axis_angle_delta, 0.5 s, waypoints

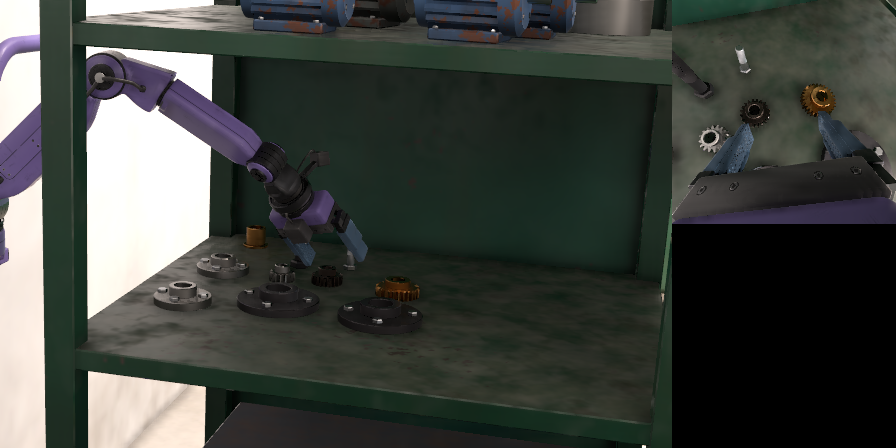R 638 126 1049, 38 54 -75, 92 -31 25, 91. Camera 1018 -1588 1514, -21 95 -23, 97 23 5

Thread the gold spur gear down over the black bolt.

position: 10.6 3.2 -0.8; rotation: 0.19 0.62 -0.76 21.9
